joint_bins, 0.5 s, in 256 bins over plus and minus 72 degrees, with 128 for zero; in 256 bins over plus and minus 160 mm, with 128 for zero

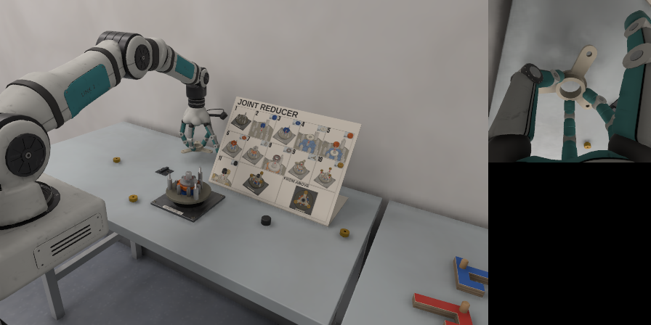R joints -12 67 45 0 67 -145, 777 154 59, 1 0 -100, -92 40 -1, 39, tips 0 -26 146, 99 -32 139, 17 23 147, -16 22 147, -100 -32 140. Torso joints 664. Base. Camera -175 -571 565, 79 43 -43, 50 -86 5

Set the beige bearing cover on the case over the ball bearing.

128 123 134 129 125 129 38 128 127 128 123 130 131 129 130 129 127 129 129 130 129 129 128 128 128 128
